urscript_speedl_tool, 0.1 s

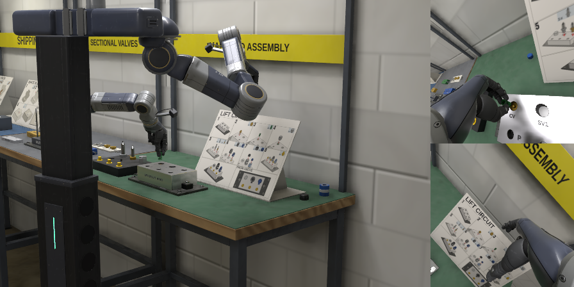R 96 226 2171, 0 100 0, 54 0 84, 96, tips 15 -12 123, 24 105 124, 6 106 125, -10 40 66, -21 39 60. L -214 462 2303, 0 100 0, -25 0 -97, 6, tips 15 -36 124, 24 -57 125, 6 -56 125, -9 -41 57, -21 -40 52. Base. Camera 571, 0 18 98, 100 0 0

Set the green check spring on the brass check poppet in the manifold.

speedl(in_tool([0.000, 0.000, 0.000, 0.00, 0.00, 0.00]), a=5) # right
rq_move(0) # right
set_thumb([0.000, 0.000, 0.000]) # right
set_index([0.000, 0.000, 0.000]) # right
set_middle([0.000, 0.000, 0.000]) # right
set_ring([0.000, 0.000, 0.000]) # right
set_little([0.000, 0.000, 0.000]) # right
speedl(in_tool([0.004, 0.003, 0.001, 0.00, 0.00, 0.00]), a=5) # left
rq_move(255) # left
set_thumb([0.000, 0.000, 0.000]) # left
set_index([0.000, 0.000, 0.000]) # left
set_middle([0.000, 0.000, 0.000]) # left
set_ring([0.000, 0.000, 0.000]) # left
set_little([0.000, 0.000, 0.000]) # left
set_base([0.000, 0.000, 0.00])
